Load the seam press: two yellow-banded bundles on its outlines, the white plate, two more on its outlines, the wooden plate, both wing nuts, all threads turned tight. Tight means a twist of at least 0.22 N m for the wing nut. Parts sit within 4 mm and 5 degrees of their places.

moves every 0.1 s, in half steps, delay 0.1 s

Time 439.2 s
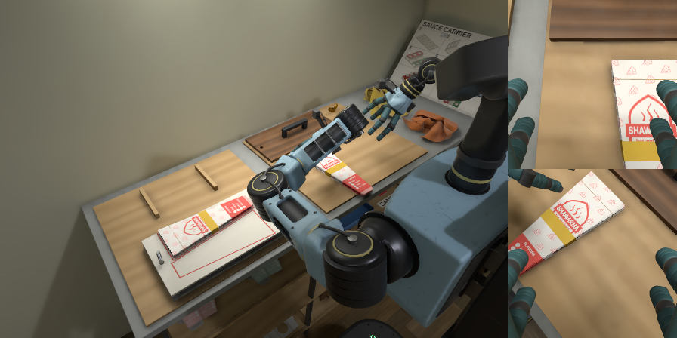C540 R590651482443582506510500600103t519440631i519559631m481560631r481440631e685617437 L540664466466580550583500556104t519560631i519440631m481440631r481560631e505635386

hold
L499522496e493494498
L492546494500498500500e485488495
L488560492e483488494
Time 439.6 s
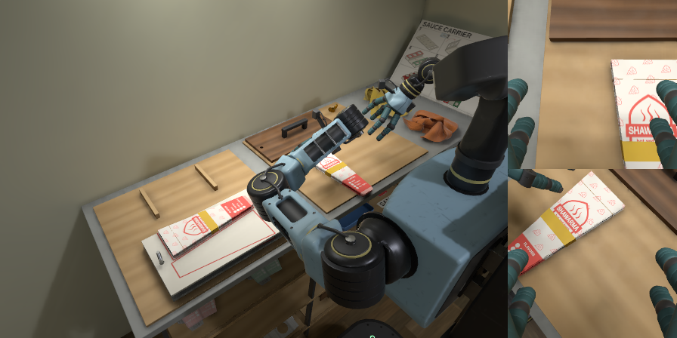C540 R590651482443582506510500600103t519440631i519559631m481560631r481440631e685617437 L540665466466580550583501556104t519560631i519440631m481440631r481560631e505635386

L489558494e489498494
L495538494
hold
L500504497
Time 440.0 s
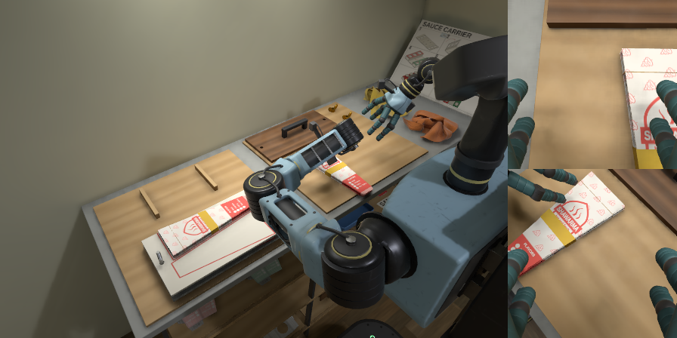C540 R590651482443582506510500600103t519440631i519559631m481560631r481440631e685616437 L539675465465580550582501557104t519560631i519440631m481440631r481560631e503634385

hold
hold
L521496505
L548494513503500500500
